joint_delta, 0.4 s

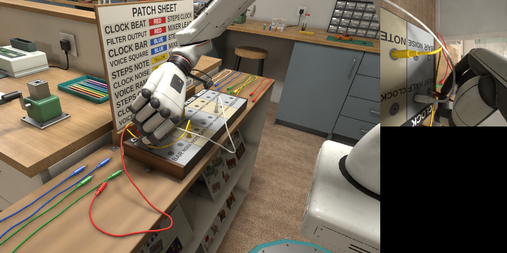R joints 4 26 111 -96 -77 14, 593 171 64, 51 43 -74, -65 76 0, 0, tips 24 54 155, 26 78 157, 9 64 89, -14 61 79, -32 60 72. Torso joints 459. Base. Camera 234 579 421, 40 -76 -51, -87 -50 6

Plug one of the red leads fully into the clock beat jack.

R519490531523491452501t502504498i501496497m500500500r500500500l501500500 B500500500
